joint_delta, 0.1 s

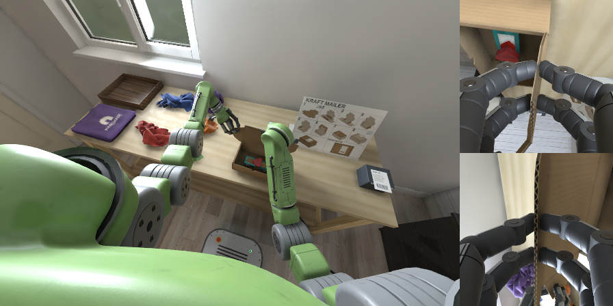R joints -27 -5 40 93 14 -104 -126, 596 -28 1074, 72 0 -70, -70 1 -72, 0, tips 18 -3 144, 18 9 143, -18 7 143, -18 -5 143. L joints 11 40 22 30 83 -128 -139, 638 158 978, -6 -62 -79, 100 0 -7, 0, tips 19 7 142, 18 -5 142, -18 -7 143, -18 6 142. Torso joints 785. Base. Head 17 57. Camera 100 23 1618, 51 16 -84, 30 -95 0

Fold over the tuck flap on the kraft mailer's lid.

R469426415579311744468500t500526482i500464476m500468478r500532477 L500536474473496502499500t500478486i500532475m500534475r500468477 B500500500
